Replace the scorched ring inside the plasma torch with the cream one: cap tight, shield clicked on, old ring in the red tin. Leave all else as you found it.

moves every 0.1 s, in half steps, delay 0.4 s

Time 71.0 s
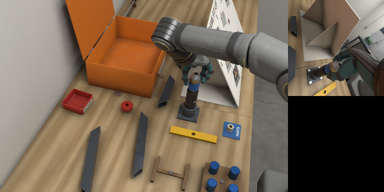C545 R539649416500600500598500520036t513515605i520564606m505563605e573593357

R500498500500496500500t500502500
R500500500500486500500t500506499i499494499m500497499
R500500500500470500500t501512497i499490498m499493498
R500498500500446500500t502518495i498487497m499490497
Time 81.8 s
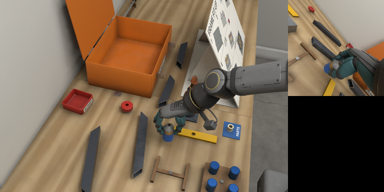C545 R522672385500600500402500520024t513522605i520559605m505558606e596580343

hold
hold
Rt501514497i499494499m500494498
Rt500505499i500498499m500498499
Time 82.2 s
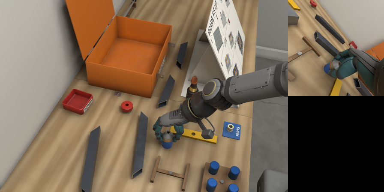C545 R522678385500600500402500520024t513522605i520559605m505558606e594580345

Rt500499500i500501500m500501500
Rt500499500i500501500m500501500
Rt500498500i500502500m500502500
Rt500498500i500503500m500502500
Rt500494500i500506500m500506500
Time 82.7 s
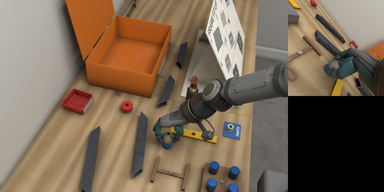C545 R522678385500600500402500520026t513521605i521559605m505559605e594580345

Rt500493500m500506500
Rt500495500i499503500m500504500
hold
hold
